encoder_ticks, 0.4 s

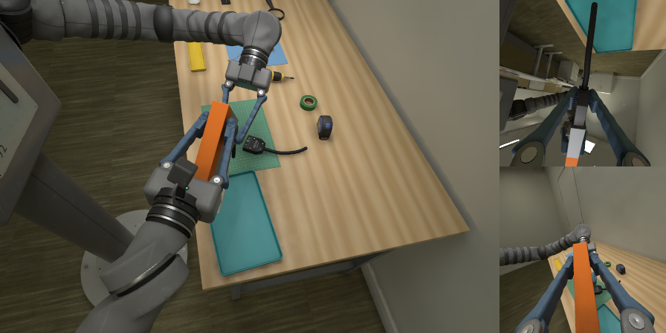R joints 52 52 -45 123 -83 36 -34, 497 -26 1189, 28 96 -8, 96 -28 -3, 27. L joints 58 36 -47 89 -92 100 89, 517 54 1055, -27 -84 -48, 96 -29 -3, 19. Camera 536 -323 1561, 4 51 -86, 100 0 4
2644,2639,1537,3448,1105,2456,1666,27,2713,2454,1516,3055,998,3186,3061,19

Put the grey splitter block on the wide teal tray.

2645,2634,1529,3446,1098,2457,1669,0,2698,2462,1514,3044,1007,3186,3027,0
